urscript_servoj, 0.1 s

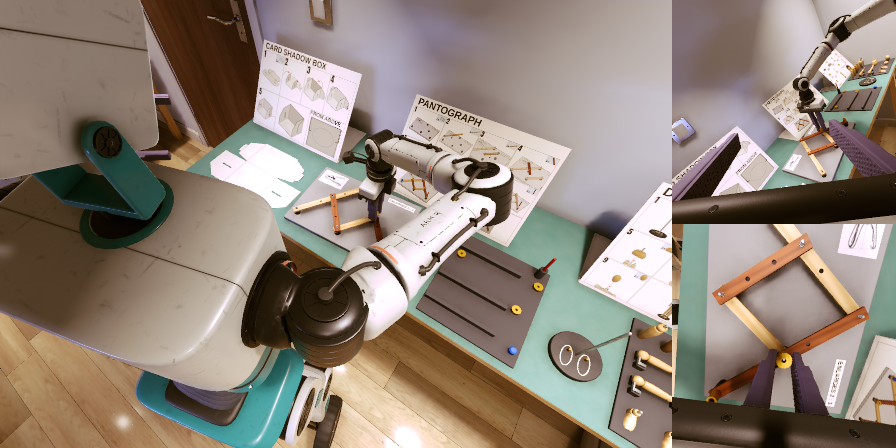R joints 85 34 -110 83 88 -67 153, 508 -200 60, 0 0 -100, 97 -23 0, 21. L joints -20 43 47 131 -58 73 -62, 355 251 393, 49 -85 -19, -85 -42 -32, 128. Torso joints 393. Base. Camera -57 -305 835, 52 22 -82, 32 -95 -4
servoj([1.4795, 0.5918, -1.9152, 1.4471, 1.5424, -1.1723, 2.6757]) # right
rq_move(213) # right
servoj([-0.3444, 0.7492, 0.8261, 2.2796, -1.0165, 1.2749, -1.0789]) # left
rq_move(0) # left
set_torso([0.393])
set_base([0.000, 0.000, 0.0000])

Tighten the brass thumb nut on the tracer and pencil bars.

servoj([1.4815, 0.5914, -1.9207, 1.4512, 1.5391, -1.1661, 2.8744]) # right
rq_move(183) # right
servoj([-0.3450, 0.7479, 0.8251, 2.2796, -1.0175, 1.2750, -1.0805]) # left
set_base([0.000, 0.000, 0.0002])
